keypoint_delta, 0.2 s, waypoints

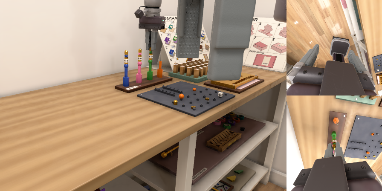R 36 159 1058, 0 100 -1, 90 0 -43, 12. L 66 49 273, 0 100 0, -15 0 99, 94. Base. Camera 303, 1 33 94, 100 -3 0

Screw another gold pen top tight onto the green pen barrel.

R499500499513501510489501494 L500500500500500500500500500 B500500500
